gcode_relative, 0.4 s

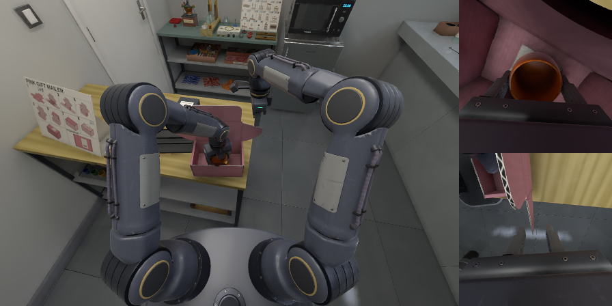R 559 -110 234, 0 -5 -100, 100 -1 0, 36. L 490 52 49, 9 4 -100, 39 -92 0, 86. Base. Head 0 54. Camera 47 0 718, 58 0 -81, 0 -100 0

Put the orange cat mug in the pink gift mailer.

T2 G91 G1 X-0.3 Y0.8 Z-0.9 A0.0 B0.0 C0.0 S99.6
